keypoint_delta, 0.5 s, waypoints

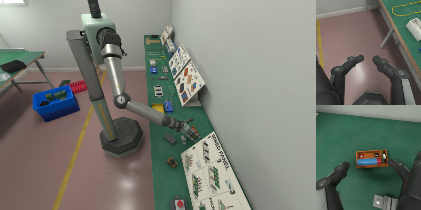R 281 831 596, 69 66 29, 38 1 -92, 82, tips 0 -50 145, 23 100 131, 0 49 146, -23 103 129. L -390 694 1570, 18 70 69, 96 1 -27, 17, tips 0 18 145, 23 -103 129, 0 -17 147, -23 -103 129. Base. Camera 879, 2 70 72, 100 -3 0

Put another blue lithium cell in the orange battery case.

R500501499505498495500497503t500500500i500503497m500500501r500500501 L501500500t500499500i500500501m500500500r500500500 B500500500
